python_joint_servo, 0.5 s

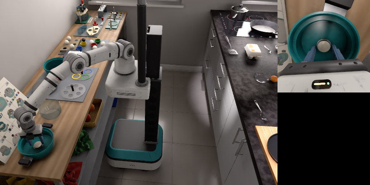R joints -56 72 45 0 63 130, 478 611 43, 0 0 -100, -96 -26 0, 53. Torso joints 598. Base. Camera -191 1341 1106, 9 -75 -66, -99 -11 -1
arm.servo_j([-0.970, 1.251, 0.783, 0.004, 1.105, 2.271])
arm.gripper.move(0.053)
torso.move(0.598)
base.move(0.000, 0.000, 0.000)

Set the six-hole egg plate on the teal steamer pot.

arm.servo_j([-0.918, 0.967, 1.219, 0.004, 0.954, 2.191])
arm.gripper.move(0.028)
